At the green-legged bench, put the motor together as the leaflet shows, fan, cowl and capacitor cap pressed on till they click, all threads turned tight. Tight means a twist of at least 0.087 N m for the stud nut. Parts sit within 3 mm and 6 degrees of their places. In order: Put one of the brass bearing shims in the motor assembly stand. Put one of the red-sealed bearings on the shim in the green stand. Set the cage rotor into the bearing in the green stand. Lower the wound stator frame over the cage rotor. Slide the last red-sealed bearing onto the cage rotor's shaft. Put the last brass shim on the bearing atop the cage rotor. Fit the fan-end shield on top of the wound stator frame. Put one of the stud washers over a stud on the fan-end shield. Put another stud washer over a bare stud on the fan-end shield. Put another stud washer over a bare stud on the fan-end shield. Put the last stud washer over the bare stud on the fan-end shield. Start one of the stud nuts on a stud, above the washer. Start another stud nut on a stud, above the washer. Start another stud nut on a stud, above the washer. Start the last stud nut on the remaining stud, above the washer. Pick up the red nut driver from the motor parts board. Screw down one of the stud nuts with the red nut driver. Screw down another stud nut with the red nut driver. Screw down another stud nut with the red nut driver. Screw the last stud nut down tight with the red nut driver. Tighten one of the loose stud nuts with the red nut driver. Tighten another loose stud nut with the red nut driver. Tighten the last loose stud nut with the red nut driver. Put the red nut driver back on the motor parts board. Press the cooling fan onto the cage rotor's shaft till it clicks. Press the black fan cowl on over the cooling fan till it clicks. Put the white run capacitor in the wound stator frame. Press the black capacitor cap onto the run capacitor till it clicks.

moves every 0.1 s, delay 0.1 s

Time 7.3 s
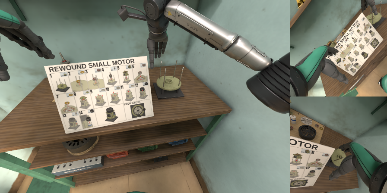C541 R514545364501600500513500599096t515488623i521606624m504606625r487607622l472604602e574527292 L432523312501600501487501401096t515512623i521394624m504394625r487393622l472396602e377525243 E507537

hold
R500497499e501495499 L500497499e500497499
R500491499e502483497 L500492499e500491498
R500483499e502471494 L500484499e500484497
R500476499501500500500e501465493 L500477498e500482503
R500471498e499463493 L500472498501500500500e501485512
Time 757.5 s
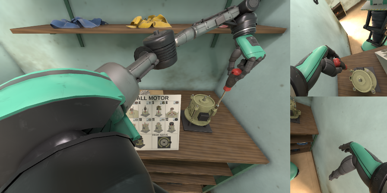C539 R609523184500600500576500565096t515488623i521606624m504606625r487607622l472604602e565535116 L592547344500600504473496596013t507473624i515434626m507455563r490457556l478458551e516521336 E557539

L500502501501503501500
L501502501501506501500
L501502501502508501500
L501501501502509501500t507459482
L500501501502509502500
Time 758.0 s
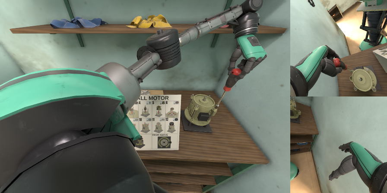C539 R609523184500600500576500565096t515488623i521606624m504606625r487607622l472604602e565535116 L592547344500600505481495598013t507473624i515434626m507455563r490457556l478458551e519520334 E557539

L500501500502508502500
L500501500502507501500
L500501501501505501500
L501501501501503501500
L500502501501503501500
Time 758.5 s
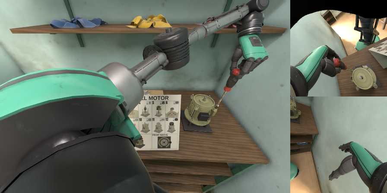C539 R609523184500600500576500565096t515488623i521606624m504606625r487607622l472604602e565535116 L591547344499600507493493599012t503472623i516435626m507455563r490457556l478458551e524519330 E557539

Lt513460483
L500501501501503500500
L501501501
hold
hold
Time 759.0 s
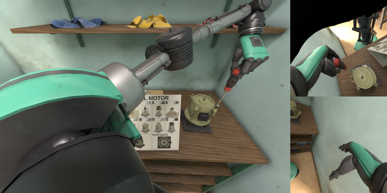C539 R609523184500600500576500565096t515488623i521606624m504606625r487607622l472604602e565535116 L592547344499600508498492600012t503472623i516435626m507455563r490457556l478458551e525519328 E557539

hold
L499494501500497501500
L499489501499493501500t514460483i507542478e495491501
L499489501497480499500e475495519
L498494501495466497500e452504536
L496499502493452495500
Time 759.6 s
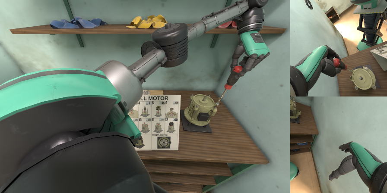C539 R609523184500600500576500565096t515488623i521606624m504606625r487607622l472604602e564535116 L591544344498600506485493599012t503472623i516435626m507455563r490457556l478458551e522517330 E557539

L496498502492444494500
L497499501491439493500t516460483e426510530
L498499499490438493500
L498499498491442493500
L498498498492446493500
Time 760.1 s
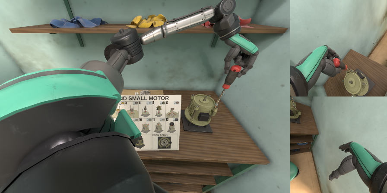C539 R609523184500600500576500565096t515488623i521606624m504606625r487607622l472604602e565535115 L591544344508599493407510536013t504472624i517435626m507455563r490457556l478458551e490521347 E557539

L498498499492448494500e467492500
L499499499493450494500
L499499499493450494500
L499499499493448495500
L499498499493445495500
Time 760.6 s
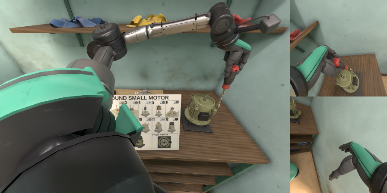C539 R609522184500600500576500565096t515488623i521606624m504606625r487607622l472604602e565534116 L590543344524597494416518449013t504472624i517435626m507455563r490457556l478458551e475518347 E557539

L500499499493442495500e534482494
L500499499493442495500
L500498499495458496500
L500499499498480499500t516459482
hold
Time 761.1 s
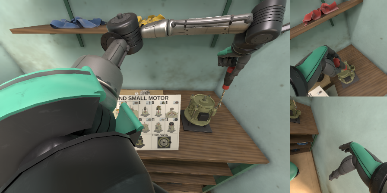C539 R609523184500600500576500565096t515488623i521606624m504606625r487607622l472604602e565535116 L590544344532594505482512402013t504472624i517435626m507455563r490457556l478458551e489512345 E557539

hold
hold
hold
L501499499501500501500
L501498499
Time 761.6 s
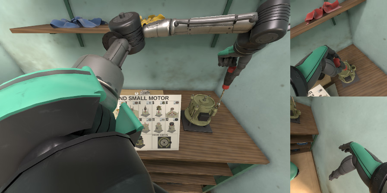C539 R609523184500600500576500565096t515488623i521606624m504606625r487607622l472604602e565535116 L590543344532595507486511402013t507473624i517434626m507455563r490457556l478458551e491511344 E557539

L501499499501500501500
hold
hold
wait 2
L500500500
L499502501
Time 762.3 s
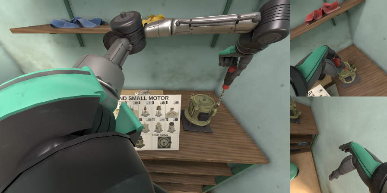C539 R609523184500600500576500565096t515488623i521606624m504606625r487607622l472604602e565535116 L590543344530595508486512402013t507473624i517434626m507455563r490457556l478458551e492511344 E557539

L498503501
L499504501
L500504500
L500504500
L500504500
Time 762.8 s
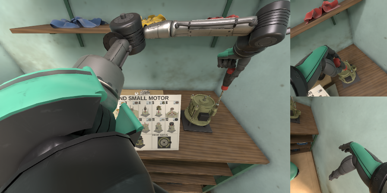C539 R609523184500600500576500565096t515488623i521606624m504606625r487607622l472604602e565535116 L590545344531595508486512402013t507473624i517434626m507455563r490457556l478458551e492512344 E557539

L500503500499500500500
hold
hold
L501502501500500500500
hold
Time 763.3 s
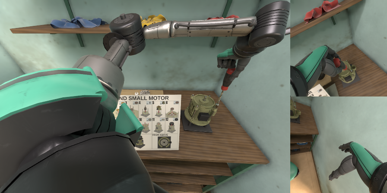C539 R609523184500600500576500565096t515488623i521606624m504606625r487607622l472604602e565535116 L590545344531595507486512402013t507473624i517434626m507455563r490457556l478458551e492512344 E557539

hold
Lt511462484i506539481
Lt510468489i504533486r500499499
Lt510473492i504529489
Lt510476493i503526491
Lt509477494i504524492
Lt505478494i504522493
Lt502480495i503521494
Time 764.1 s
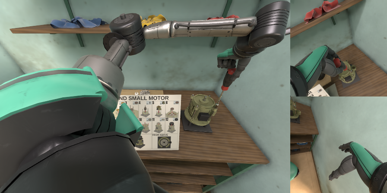C539 R609523184500600500576500565096t515488623i521606624m504606625r487607622l472604602e565535116 L590545344531595508486512402015t511475625i515434626m507455563r490457555l478458551e492512344 E557539

Lt501481495i502520494
hold
Lt503482496i502519495
Lt503483496i502518495
L500502501499496500500t503484496i502517495
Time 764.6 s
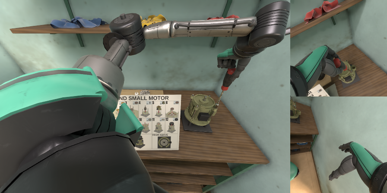C539 R609523184500600500576500565096t515488623i521606624m504606625r487607622l472604602e565535116 L590545344531595508486512402015t509475625i515434626m507455563r490457555l478458551e492512344 E557539

L500503500499492500500t503485497i503516496
L501503500498490499500t503486497i503515496
L501502500498489499500i502514496
L501502500498489499500i501513496
L501502500498489500500r500500501
